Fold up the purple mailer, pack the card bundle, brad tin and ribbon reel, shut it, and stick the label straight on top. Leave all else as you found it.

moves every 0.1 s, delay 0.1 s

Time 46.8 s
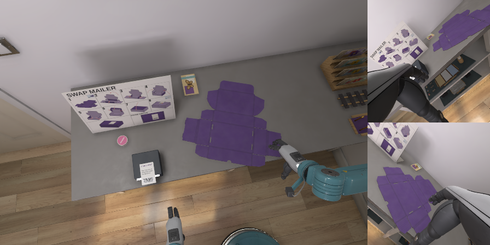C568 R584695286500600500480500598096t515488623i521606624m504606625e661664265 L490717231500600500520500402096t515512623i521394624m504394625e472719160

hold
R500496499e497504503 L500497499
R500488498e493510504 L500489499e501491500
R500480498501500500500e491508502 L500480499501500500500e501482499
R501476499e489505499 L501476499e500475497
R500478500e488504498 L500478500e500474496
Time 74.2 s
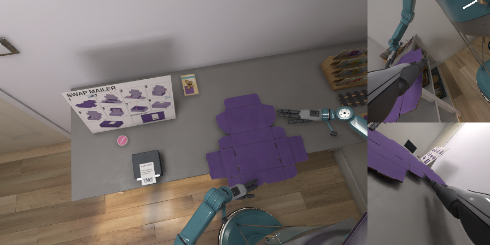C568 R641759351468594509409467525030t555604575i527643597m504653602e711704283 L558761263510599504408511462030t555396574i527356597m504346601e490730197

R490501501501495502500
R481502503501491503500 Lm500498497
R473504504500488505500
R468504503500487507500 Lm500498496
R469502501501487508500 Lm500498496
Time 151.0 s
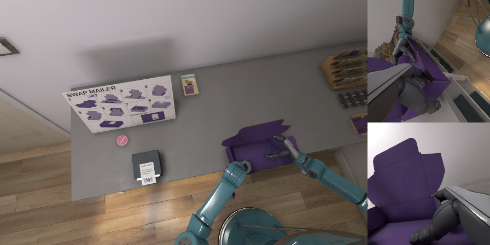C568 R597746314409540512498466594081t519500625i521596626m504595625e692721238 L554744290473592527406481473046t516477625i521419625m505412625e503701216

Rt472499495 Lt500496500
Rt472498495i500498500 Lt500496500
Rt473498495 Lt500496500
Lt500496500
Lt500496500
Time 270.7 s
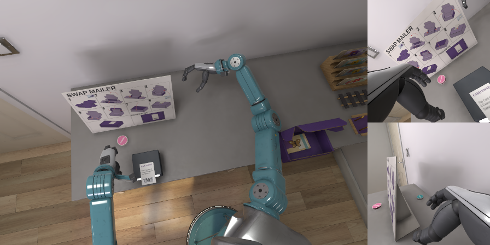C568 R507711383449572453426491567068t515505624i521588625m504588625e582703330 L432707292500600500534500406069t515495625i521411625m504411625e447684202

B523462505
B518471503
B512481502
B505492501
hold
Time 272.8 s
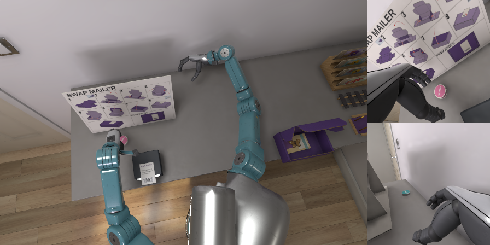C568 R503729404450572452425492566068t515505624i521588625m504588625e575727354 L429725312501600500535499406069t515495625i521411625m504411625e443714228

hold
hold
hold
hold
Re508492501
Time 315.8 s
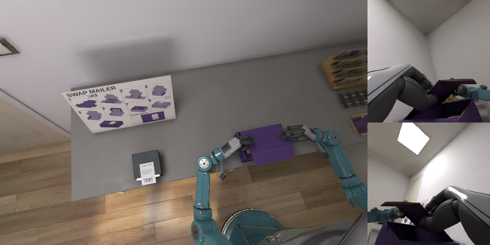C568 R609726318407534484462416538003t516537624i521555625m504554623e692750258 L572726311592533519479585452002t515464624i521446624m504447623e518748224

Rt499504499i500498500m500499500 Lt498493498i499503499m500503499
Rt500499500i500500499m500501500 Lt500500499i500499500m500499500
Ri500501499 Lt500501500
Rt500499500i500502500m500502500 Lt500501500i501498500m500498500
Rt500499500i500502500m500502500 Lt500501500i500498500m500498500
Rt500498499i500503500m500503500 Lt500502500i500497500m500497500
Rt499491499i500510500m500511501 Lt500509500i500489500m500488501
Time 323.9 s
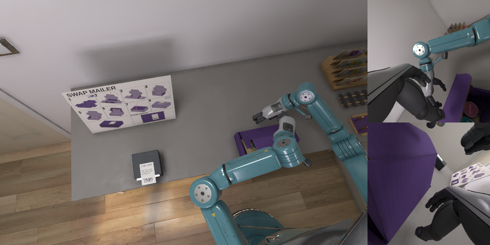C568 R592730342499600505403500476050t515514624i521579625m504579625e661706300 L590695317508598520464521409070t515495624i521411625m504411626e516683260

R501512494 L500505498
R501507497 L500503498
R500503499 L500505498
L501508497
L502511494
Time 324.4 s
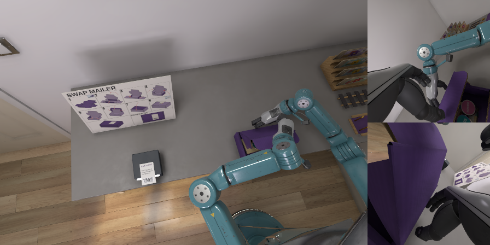C568 R593737339499600505403500476050t515514624i521579625m504579625e664711299 L590698315507598520465521409070t515495624i521411625m504411626e515685260

L502513490
L502515489
L502516489
L502516490
L502516491
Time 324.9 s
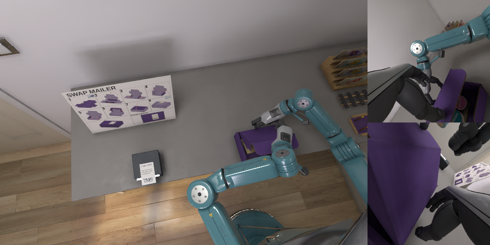C568 R593737339499600505403500476050t515514624i521579625m504579625e664711299 L591704311507598520465521409070t515495624i521411625m504411626e513690259

L502517493
L501518494
L501519496
L500519498t499500500
L500518501
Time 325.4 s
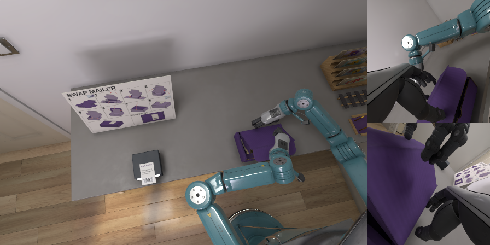C568 R593737339499600505403500476050t515514624i521579625m504579625e664711299 L592713307507598520465521409070t516496624i521411625m504411626e512696258

L499518505e498507498
L498517508
Ri500501500 L497515510
L498510510t498496501
L498506508
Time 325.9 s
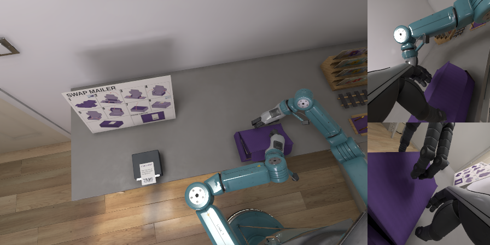C568 R593737339499600505403500476050t515514624i521579625m504579625e664711299 L592723309507598519465521409073t516499624i521411625m504411626e511700257

L498503505t497493501
Lt496491500
Lt496490500
Lt496490500
Lt496490500
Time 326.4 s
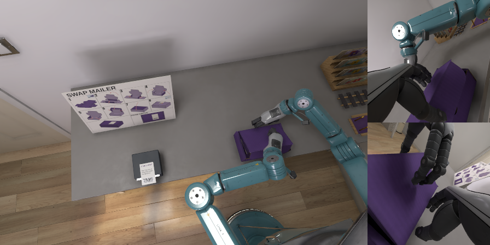C568 R593737339499600505403500477050t515514624i520579625m504579625e664711299 L591725311507598519465520409073t516499624i521411625m504411626e511701256

Ri502501500
Lt497491500
hold
hold
hold
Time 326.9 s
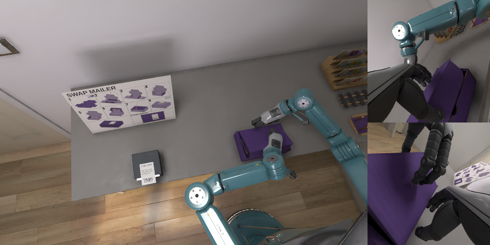C568 R593737339499600505403500477050t515514624i521579625m504579625e664711299 L591725311507598519465520409070t515496624i521411625m504411626e511701256

Ri502500500 L499503503
L499506504500501500500
L499509503t498492501
L500511501499501501500
L501511498495501502500
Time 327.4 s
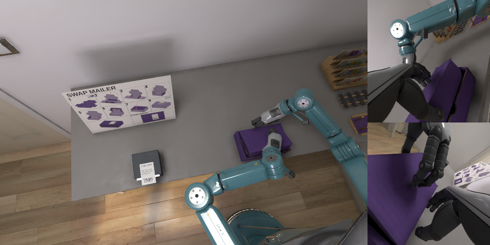C568 R593737339499600505403500477050t515514624i521579625m504579625e664711299 L591727311507598518464520409070t515496624i521411625m504411626e511702256

L502509496490500504500
L503508493489500504500
Ri501501500 L504508490489501504500t499497500i500505501m501502500
L504506487491501504500t500494500i500508501m501505500
L504504486493501503500t501489499i500511500m501508499
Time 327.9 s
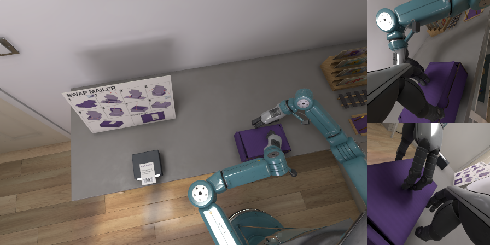C568 R593737339499600505403500477050t515514624i522579625m504579625e664711299 L592731308502600505464505407069t515493625i521409625m503407625e515701258

L503503487495501502500t501504499i500499500m500501500
Ri500501500 L502503487496500501500i501496499
L502503489497500501500t500509500i501494500
Ri499501500 L502503492497500501500
Li500500501
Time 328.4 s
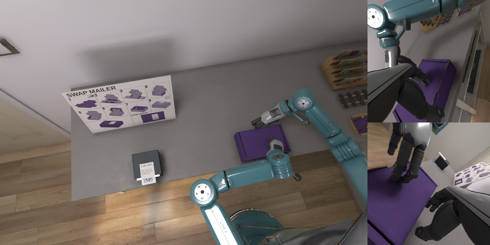C568 R593737339499600505403500476050t515514624i522580625m504579625e664711299 L593732301499600497463497407069t515494624i521411625m504410625e516701259

Li500501500
Ri500499500 Lm501502501
hold
R501499500 L500501499m501503501
R502492503 L498495499
R505482506 L494487499
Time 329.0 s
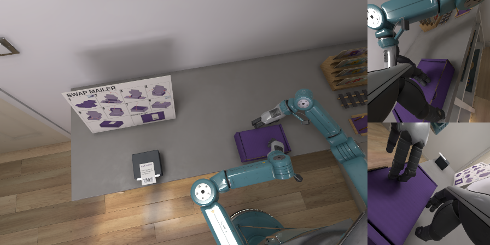C568 R593737339499600505403500476050t515514624i521579625m504579625e664711299 L593732300498600496463495407071t515496625i521411625m504410625e516700259

R513470505 L484478498m500501500e487485495
R521464503 L475475495m500499500
R521468502 L475481495
R516478500 L479490496
R509490500 L487496498
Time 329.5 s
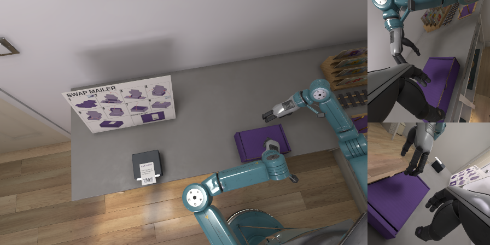C568 R600722341499600505403500476050t515514624i521579625m504579625e667704301 L584723298498600495463495407070t515496625i521410625m504411626e509695256

R503496499
hold
hold
B500500501
B498497510
B495492526
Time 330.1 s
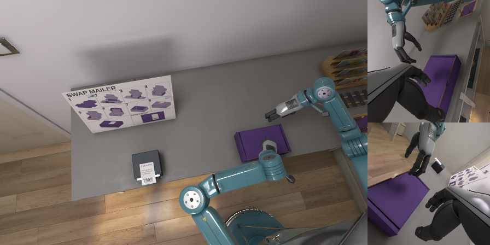C568 R602720340499600505403500476050t515514624i521579625m504579625e668703301 L581722298498600495463495407070t515496625i521410625m504411626e507695254

R500500500 B491486542
B489482554
B488479561
B488479561
B489482555
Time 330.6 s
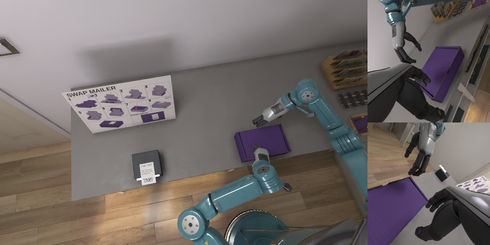C568 R585720334498600504408500460050t515514624i521579625m504579625e657702306 L571722289499600495479495402070t515496625i521410625m504411626e505695233

B492486544
B495491528
L500500501
hold
hold
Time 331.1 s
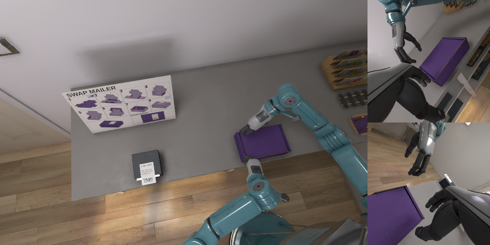C568 R572720327498600504415500448050t515514624i521579625m504579625e647702309 L565722280500600495493495400070t515496625i521410625m504411626e507695216

hold
hold
L490499500503499500500t500497500i500503500m500503500
L478499500506499500500t500492500i500509500m500509500
L461499499511498501500t500489500i500512500m500512500
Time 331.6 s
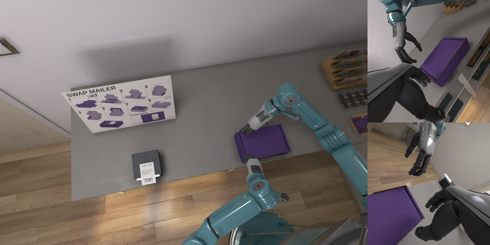C568 R572720327498600504415500448050t515514624i521579625m504579625e647703309 L563721280500600496493496400069t515495625i521411625m504411626e506695215

L447498500516497501500t500489500i500512500m500512500
L438497500518497501500t500490500i500512500m500513500
L434498500519497501500t500490500i500510500m500506500
L433498500519496501500t500491500i500505500m500506500e487508440
L434498499519496502500t500500499m500503499e492505443
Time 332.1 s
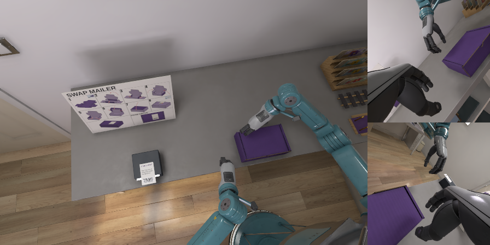C568 R572720327498600504415500448050t515514624i521579625m504579625e647703309 L535720282498597524498524403036t515480625i521429625m505429626e495701189

L435498494520496502500t500495499i499506499m500505499e497504445
L437498487521496501500t499500500i500501500m500501500e501502445
L439498478521496501500t500493499i500504499m500502499
L442498472521496501500t500500501i500498500m500499500
L448498471519496501500t500499500
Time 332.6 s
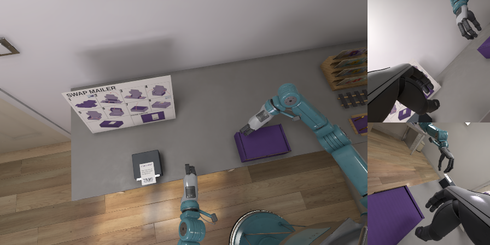C568 R572720327498600504415500448050t515514624i521579625m504579625e647703309 L500718278493582557504558418026t515474624i521434625m505433625e493702159

L455499473517497501500
L458499475516498501500
L457499475516497501500
L457500475516497501500
L465501479513497501500e508518494
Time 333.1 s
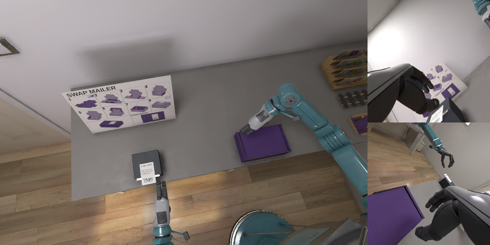C568 R572720327498600504415500448050t515514624i521579625m504579625e647703309 L474716264488559580507581441026t515473624i521432625m505433625e498704143

L475500486509498501500e505514499
L488501493e502508501
L496500498501499500500e501502500
Le500501500
hold
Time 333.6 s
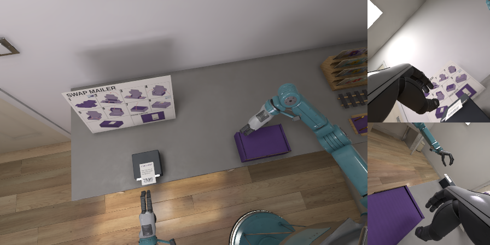C568 R572720327498600504415500448050t515514624i521579625m504579625e647702309 L462716258485547587508588453026t515473624i521432625m505433625e500709141

L500502501
L499508504
L498516507
L496527512
L494534516
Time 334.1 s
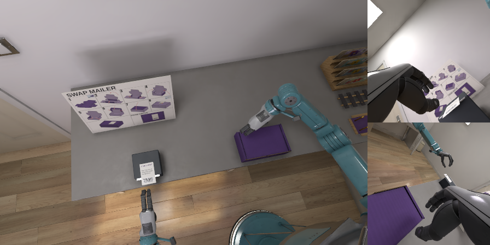C568 R572720327498600504415500448050t515514624i521579625m504579625e647703309 L462719259485547587508588453026t515473624i521432625m505433625e500712143

L494530519
L495520520
L497510518
L498504515
L498501511
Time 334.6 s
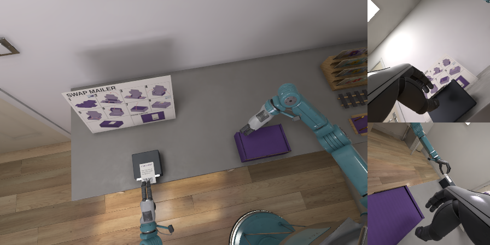C568 R572720327498600504415500448050t515514624i521579625m504579625e647703309 L460732269485547587508588454026t515473624i521432625m505433625e500721155

L498500508
L499499504
hold
hold
Lt500498500i500501500m500502500
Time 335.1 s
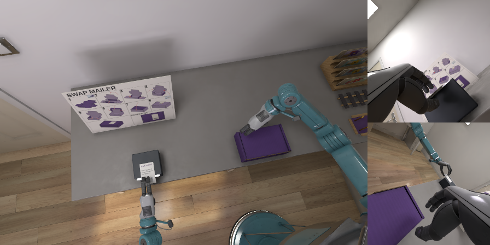C568 R572720327498600504415500448050t515514624i521579625m504579625e647703309 L459732273485547587508588453026t515473624i521432625m505433625e500721158

Lt500496500i500504500m500504500
Lm500504500
Lt500496500i500504500m500504500
Lt500497500i500504500m499505500
Lt500497500i500504500
Lt500497500i500504500m500505500
